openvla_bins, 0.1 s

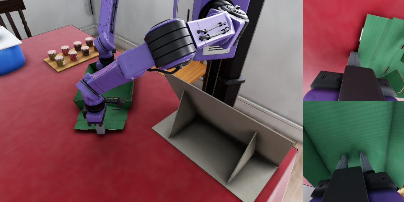R -203 -89 1069, 0 75 66, -100 -1 0, 40. L -194 113 832, -1 76 65, 1 -65 76, 0. Base. Camera 649, 0 -75 -66

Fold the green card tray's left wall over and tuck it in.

128 128 128 128 128 128 109 128 120 126 128 128 128 0 128 128 128
